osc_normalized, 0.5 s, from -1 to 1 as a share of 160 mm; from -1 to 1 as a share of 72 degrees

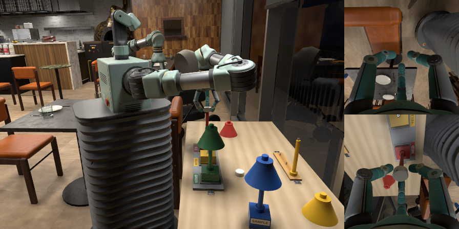R 348 -199 221, 4 -2 -100, -38 92 -3, 40, tips 0 -29 146, 23 13 146, -25 14 146. L 354 379 289, 0 0 -100, -2 -100 0, 29, tips 0 23 146, 20 -11 146, -19 -11 146. Base. Camera -249 -1108 559, 40 86 -32, 90 -43 -3

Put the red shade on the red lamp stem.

[0.042, 0.018, 0.150, 0.000, 0.000, 0.000, 0.37, 0.000, -0.009, 0.000, 0.000, 0.000, 0.000, 0.000, 0.000, 0.000, -0.001, -0.002, 0.001, 0.000, 0.000, 0.000, 0.59, 0.000, 0.000, 0.000, 0.000, 0.000, 0.000, 0.000, 0.000, 0.000, 0.000, 0.000, 0.000]
